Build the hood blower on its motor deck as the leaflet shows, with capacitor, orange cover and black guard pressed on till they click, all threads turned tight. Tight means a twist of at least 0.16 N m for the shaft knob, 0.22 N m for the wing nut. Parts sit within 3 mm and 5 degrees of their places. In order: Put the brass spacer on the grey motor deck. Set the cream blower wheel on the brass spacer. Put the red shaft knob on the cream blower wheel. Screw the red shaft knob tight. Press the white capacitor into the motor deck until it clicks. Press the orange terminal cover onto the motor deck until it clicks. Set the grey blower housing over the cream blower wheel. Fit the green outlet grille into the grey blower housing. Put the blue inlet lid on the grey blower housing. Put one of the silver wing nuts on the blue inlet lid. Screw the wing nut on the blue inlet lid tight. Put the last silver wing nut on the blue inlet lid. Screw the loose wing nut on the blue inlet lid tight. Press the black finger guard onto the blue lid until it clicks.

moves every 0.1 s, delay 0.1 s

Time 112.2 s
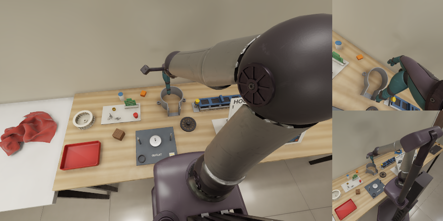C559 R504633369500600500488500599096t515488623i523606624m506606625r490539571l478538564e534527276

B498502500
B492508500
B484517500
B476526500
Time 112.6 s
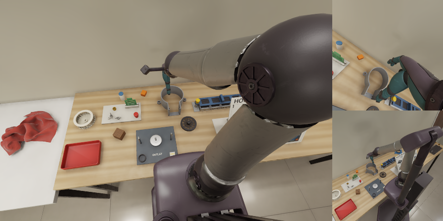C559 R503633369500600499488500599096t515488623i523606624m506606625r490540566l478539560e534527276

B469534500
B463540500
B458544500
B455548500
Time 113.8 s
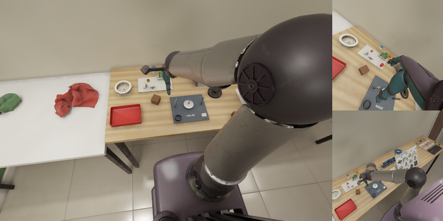C559 R504633369500600500488500599096t515488623i523606624m506606625r490540566l478539560e536527279

B485516500
B493507501
hold
hold
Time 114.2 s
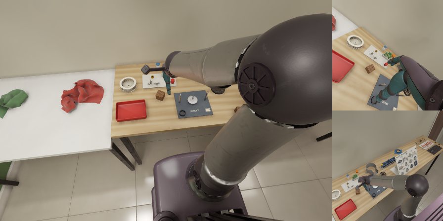C559 R504633369500600500488500599096t515488623i523606624m506606625r490540566l478539560e535527277

hold
hold
hold
hold
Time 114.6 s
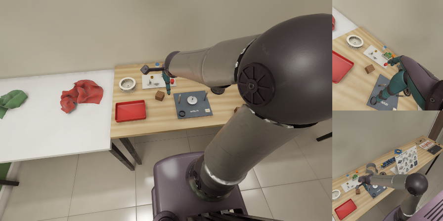C559 R504633369500600500488500599096t515488623i523606624m506606625r490540566l478539560e534527277

hold
R498499507500499500500t500503501i500496501m500496500
R495499516500497500500t500512501i500485501m500488500
R490500531500495500500m500488500
R486500543500494500500t500512500i501489500m500488500
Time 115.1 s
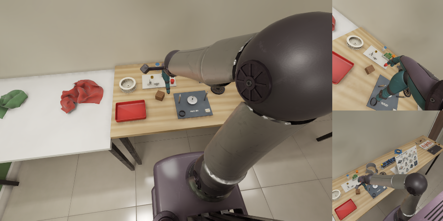C559 R503633372500600500486500599086t515496625i523595626m506598625r490540566l478539560e533527281

R482500554500492500500t500511500i501489500m500488500
R479499561500491500500t500513500i500488500m500488500
R477500565501490501500t500513500i500489500m500488500
R477500567501490501500t500511500i500488500m500488500
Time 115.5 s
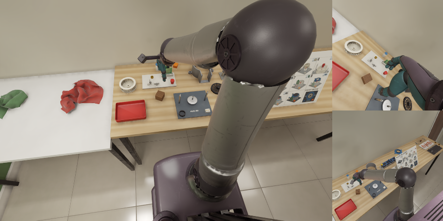C559 R497633387501600499478501598061t515508624i524582626m506585625r490540566l478539560e532530293

R477501567501490501500t500510500i500493500m500488500
R477503566501490501500t500509500i500494500m500495500
R478507563501490501500t500503500i500497500m500495500
R480512559501491500500t500503500
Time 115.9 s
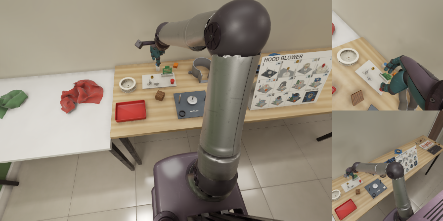C559 R489633409500600499467501594035t515521624i524571626m506571625r490540566l478539560e532539313

R484518547501493500500t500503499i500497499m500497499r500500499
R488521534501495500500t501514497i499492498m500493498r500500497l501501498
R493520519t500501500i499500500m501500500r499500500l500501500
R497515509i500503501m500502501r500500501
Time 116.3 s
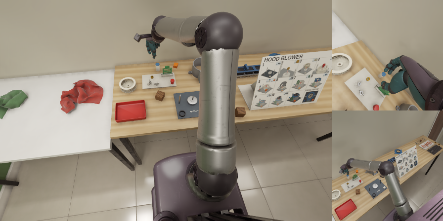C559 R483639426500600499459501591024t515527623i524566625m506567624r490540565l479539559e532552328

Rl500500501
hold
hold
R501500499
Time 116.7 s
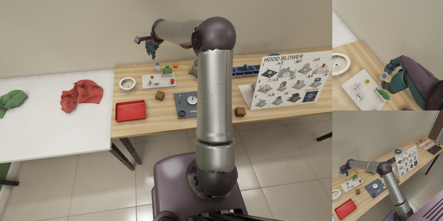C559 R482643429500600500458500591029t515525624i524569626m506569625r490540566l479539560e531555331

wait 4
R502498498
hold
hold
hold
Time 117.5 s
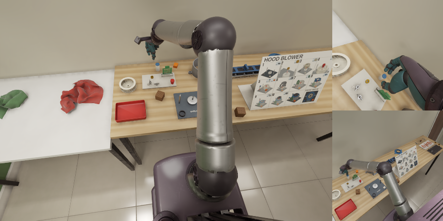C559 R482643429500600500458500591029t515525624i524569626m506569625r490540566l479539560e531555331

hold
R501501499
R501506499e503509502
R501514499e503518502
R501524499e503526502
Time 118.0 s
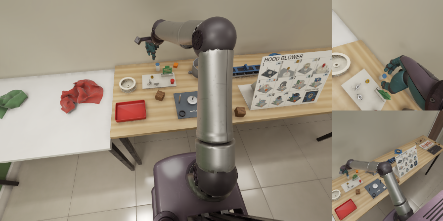C559 R482643429500600500458500591029t515525624i524569626m506569625r490540566l479539560e532555332

R501530499e501530503
R501532499e500530503
R501529499e500529502
R501526499e499528501
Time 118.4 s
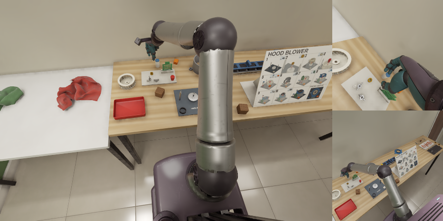C559 R482644429500600500458500591029t515525624i524569626m506569625r490540566l479539560e532555332

R501526499e499528501
R501525499e500528501
R501526499e500528501
R501525499e500528501
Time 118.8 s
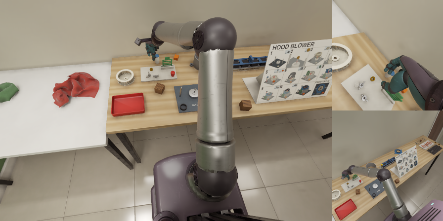C559 R482645429500600500458500591029t515525624i524569626m506569625r490540566l479539560e532555332

R501524499e500527500
R501519499e500526499
R501511499e500518499
Re500510500
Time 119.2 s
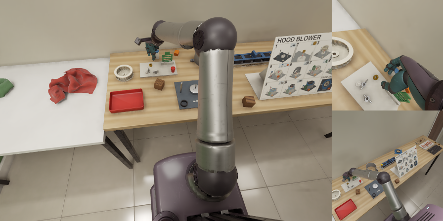C559 R482643429500600500458500591029t515525624i524569626m506569625r490540566l479539560e532555331

hold
hold
hold
hold
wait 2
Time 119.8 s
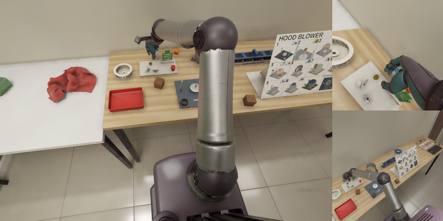C559 R482643429500600500458500591029t515525624i524569626m506569625r490540566l479539560e532555331

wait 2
R499505499
R497512498
R494521498500499501500
R492527498
R493527498
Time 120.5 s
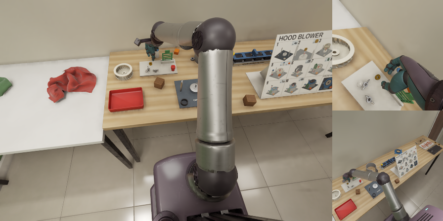C559 R482646428500600500458500591029t515525624i524569626m506569625r490540566l479539560e531556332

R495524498
R498516499500500500500
R500511499
R500506499
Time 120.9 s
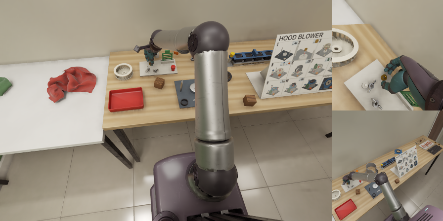C559 R479654428500600500457500590029t515525624i524569626m506569625r490540566l479539560e529560335

hold
hold
R501500499t500505500i500494500m500495500
hold
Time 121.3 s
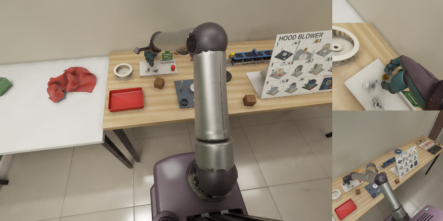C559 R479656428500600500457500590029t515525624i524569626m506569625r490540566l479539560e529560336

Rt500505500i500494500m500495500
Rt500504500i500493500m500495500
Rt500504500i500493500m500495500
Rt500504500i500493499m500494500
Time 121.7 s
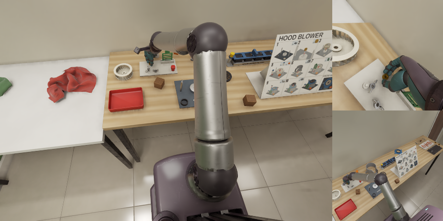C559 R479655428499600500457500590016t515531624i524562626m506562626r490540566l479539560e529560336

Rt500499500i500492499m500500499
Rt500505499i499496499m500498499
Rt501510497i499496498m500496498r500500497l500500498
Rt501513496m500495498l501500497
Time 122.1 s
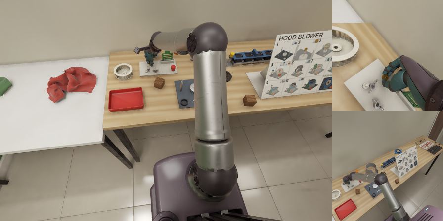C559 R479655428499600500457500590014t515530625i524558626m506560625r490540566l479539560e529560336

Ri499496498r500500497
R501497499i499494498m500494498r500500497l501501497
R501493499r500500497
R501487499
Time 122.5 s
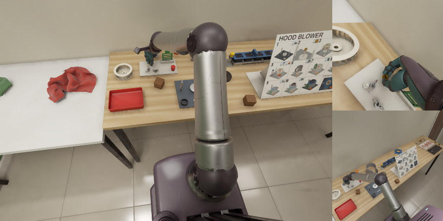C559 R479655428500600500457500590012t515532624i525559626m506560625r490540562l479540556e529560336

R501482499r500500497l500500498
R501482500
R501486499
Rt502510497r500501498l500501498
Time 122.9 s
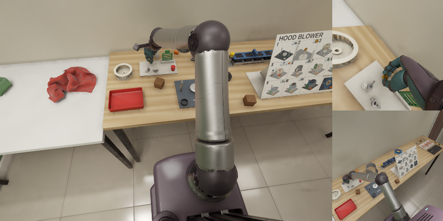C559 R479651428500600500457500590012t515532624i525558626m506560626r490540559l479540554e530558334

R501496499
hold
Rr499501499l500501499
hold
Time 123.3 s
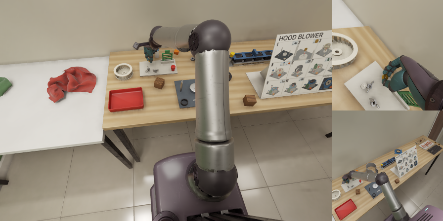C559 R479649428500600500457500590012t516532624i525558626m506559625r490541557l478542552e530558334

hold
R502490498r500502499
R505480496500499500500
R514468489500497500500
R526463480500495500500
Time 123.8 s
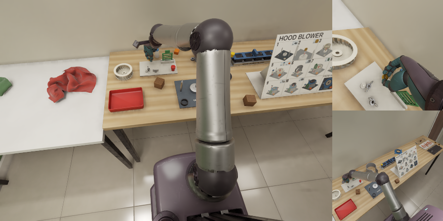C559 R480646428500600500457500590012t516532624i525558626m506559625r490543556l478542551e530557333

R540465469500492500500
R551473460500489500500
R557483454500488500500
R560490452499487500500
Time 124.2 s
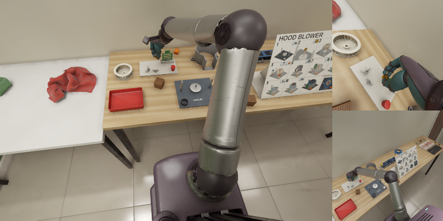C559 R493636418500600500449500586012t516532624i525558626m506559625r490543556l478542551e542548324

R560495451499487500500
R561498451499486500500
R561500451500486501500
R561500451500486501500
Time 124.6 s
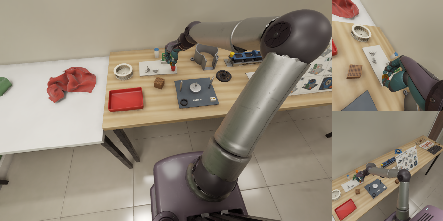C559 R512634402500600500437500577012t516532624i525558626m506559625r490543556l478542551e560542312

R560501452499487501500
R557502454499487500500
R550504459499489500500
R541505466500491500500
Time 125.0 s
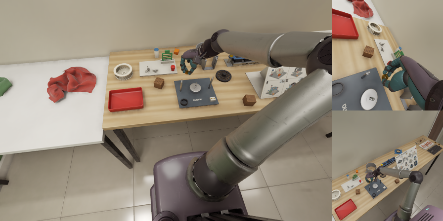C559 R531634387500600500426500567012t516532624i525558626m506559625r490543556l478542551e576542298

R528506477500494500500
R518506485500496500500
R508505492
R504503496499499500500
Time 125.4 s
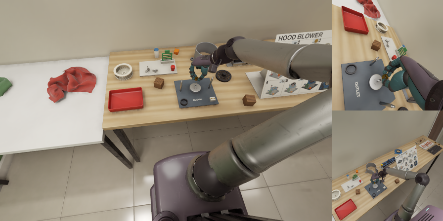C559 R540636380500600500421500562012t516532624i525558626m506559625r490543556l478542551e584544290

hold
hold
hold
hold
hold
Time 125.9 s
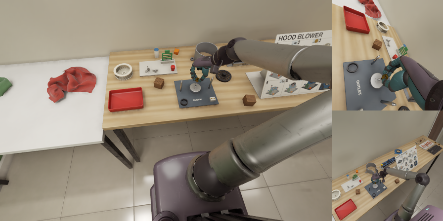C559 R541637379500600499421500561012t516532624i525558626m506559625r490543556l478542551e585544290

R499499500
hold
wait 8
R500506498
R501513498501500500500
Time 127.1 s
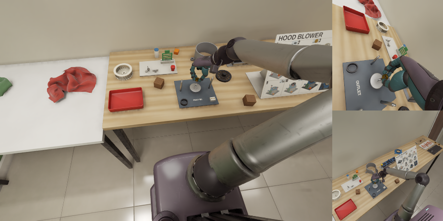C559 R541637380500600499421500561012t516532624i525558626m506559625r490543556l478542551e585544290

R501516498
R501515498
R500513498
R500514498
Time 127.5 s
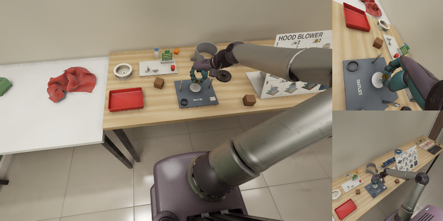C559 R541641379500600500421500561012t516532624i525558626m506559625r490543556l478542551e586546291

R499517499
R499519499
R500517499
R500513499
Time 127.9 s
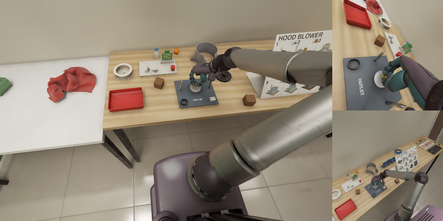C559 R541647379500600500421500561012t516532624i525558626m506559625r490543556l478542551e588548294

R500507499
hold
hold
Rt500508498i498496499m500497498
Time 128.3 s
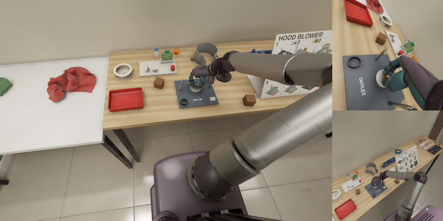C559 R541650379500600500421500561012t516532624i525558625m506559625r490543556l478542551e589550296

R500499499t500503500i499498500m500499500
Rt500499500i500501500m500501500
R500499499t500497500i501503500m500503500
Rt500495500i501505500m500505500
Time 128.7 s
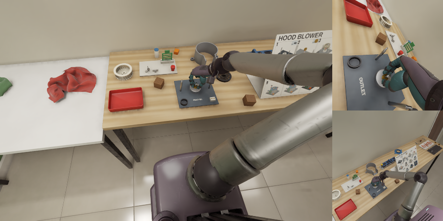C559 R541650379500600500421500561015t515530625i524559626m506560625r490543556l478542551e589550295

Rt500494500i500509500m500508500r500498503l501498503
Rt500498500i499507500m500506500r500499503l500499503
Ri499503500m500503500r500498506l500498505
R500494499r500499504l500499503
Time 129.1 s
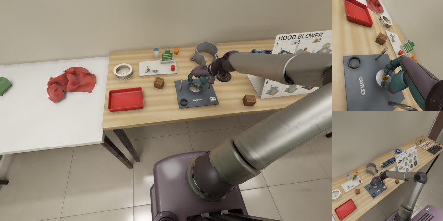C559 R541650379500600500421500561027t515525624i524568626m506568625r490542559l478541554e589550295

R500486499
R495474501r500500502l500500502
R488463503500501500500r500500502
R474458508500502500500t500498500i500502500m500502500r500500502
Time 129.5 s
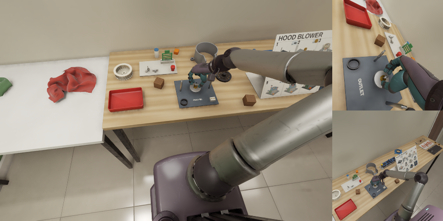C559 R540645379500600500421500561027t515526624i524567626m506568625r490541563l478540557e588548294

R459461514501503501500r500500502l501500501
R445469519501504501500r500500502l501500501
R437479523501504501500
R433488524501505501500l500499501
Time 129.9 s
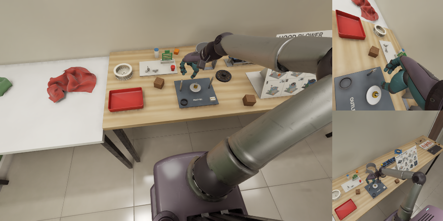C559 R525633386499600501424499565030t515524624i524569626m506570625r490541566l479540559e576541296

R432494524501505501500
R432497524502505501500
R432498524502505501500
R432498524502505501500
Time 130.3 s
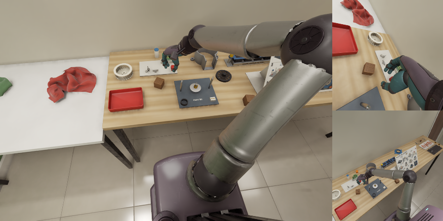C559 R505631393498600501427498568030t515524624i524569626m506570625r490541566l478539560e566540304

R432499524501505501500
R432499524502504501500
R432499524502504502500
R432499524502505501500
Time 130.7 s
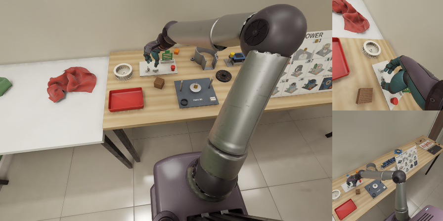C559 R483631401498600503431497572030t515524624i524569626m506570625r490541566l478539560e551541314

R432499524502505501500
R431500524502505501500
R432502524502505501500
R434506523502505501500
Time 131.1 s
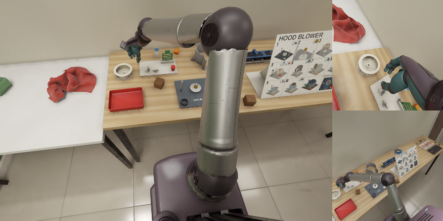C559 R460631410497600504435495576030t515524624i524569626m506570625r490541566l478539560e533546322

R437511523502504501500
R446517519502504501500
R459522515
R474522509501502501500
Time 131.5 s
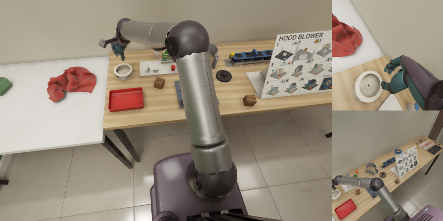C559 R440635417496600506439493579030t515524624i524569626m506570625r490541566l478539560e516555328

R487518504
R495512501
hold
hold
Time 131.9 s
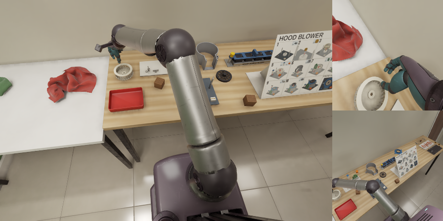C559 R435641419496600506440492579030t515524624i524569626m506570625r490541566l478539560e509561331

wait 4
R502498500
hold
hold
R502499499
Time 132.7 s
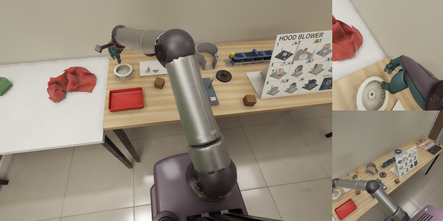C559 R435642419495600506440492579030t515524624i524569626m506570625r490541566l478539560e509562331

hold
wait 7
R501507499
R501515499
R501523499
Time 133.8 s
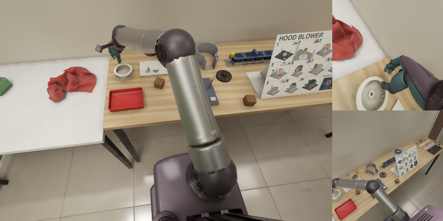C559 R435643419496600506440492579030t515524624i524569626m506570625r490541566l478539560e509562332

R501524499500501500500
R501523499
R501521499
R502517499
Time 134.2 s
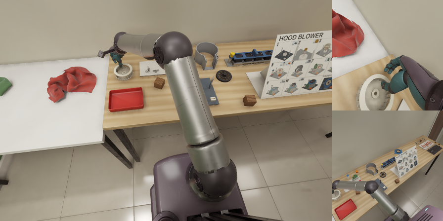C559 R435650419496600506440493580030t515524624i524569626m506570625r490541566l478539560e508565333

R502514499
R501508499
hold
hold
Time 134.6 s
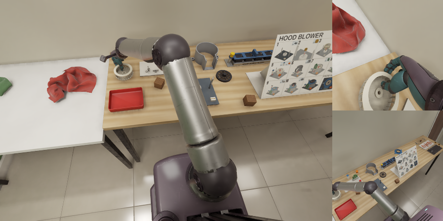C559 R435655419496600506440493580030t515524624i524569626m506570625r490541566l478539560e507567334

R501499499t500505500i500493500m500495500
hold
Rt500505500i500493499m500495500
Rt500504500i500493499m500495500
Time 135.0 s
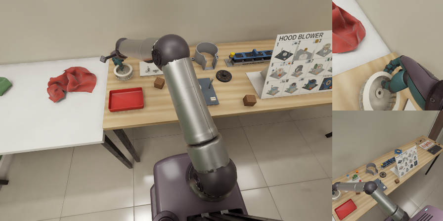C559 R435656419496600506440493580021t515528624i524563626m506565625r490541566l478539560e507567334

Rt500504500i500494500m500495500
Rt500504500m500495500
Rt499504500i499495500m500495500
Rt499505500i499494500m500495500
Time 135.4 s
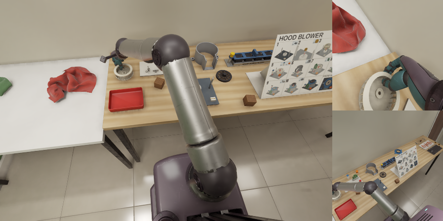C559 R435655419496600506440493580011t516532624i524557626m506560625r490541566l478539560e507567334

Rt499500500i500499500m500495500
Rm500494500
Rt501509497i499494498m500497498
Rt502517495i498491497m499496497r500500497l501501498
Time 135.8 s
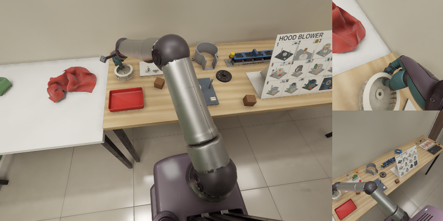C559 R435655419496600506440493580008t514532625i524555626m506555626r490541566l478539560e507567334

Rt502517495
R501496499m499495497r500500497l501501497
R501491499i498492497m500494497r500500497
R501486499t502514496l500500498
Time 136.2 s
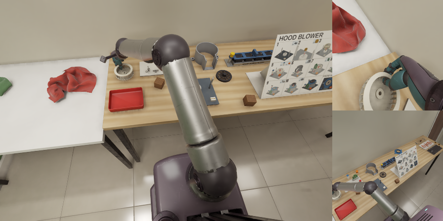C559 R435655419496600506440493580005t514535624i524554626m506556625r490541563l479540557e507567334

R501482499r500500497l500500498
R501483499
R501486499r500500497l500501498
hold
